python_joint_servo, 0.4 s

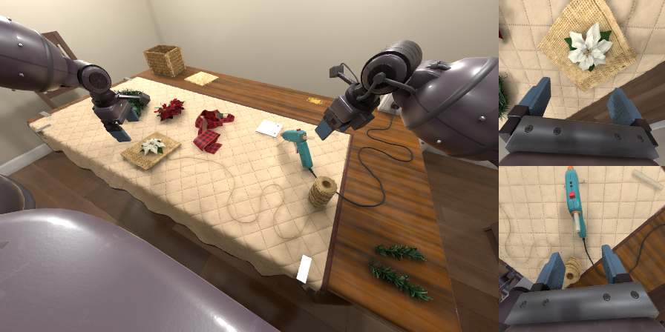R joints 94 42 -55 98 -107 86 17, 702 6 195, 18 25 -95, 82 -58 0, 62. L joints 71 118 -82 104 106 -49 -54, 502 632 116, 6 4 -100, -82 -56 -7, 94. Torso joints 132. Camera 270 36 471, 58 30 -76, 46 -89 0
right.servo_j([1.646, 0.731, -0.954, 1.714, -1.870, 1.494, 0.304])
right.gripper.move(0.062)
left.servo_j([1.239, 2.058, -1.428, 1.806, 1.850, -0.854, -0.951])
left.gripper.move(0.094)
torso.move(0.132)

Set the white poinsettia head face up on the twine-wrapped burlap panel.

right.servo_j([1.647, 0.732, -0.953, 1.715, -1.870, 1.495, 0.305])
left.servo_j([1.239, 2.086, -1.424, 1.804, 1.881, -0.868, -0.989])
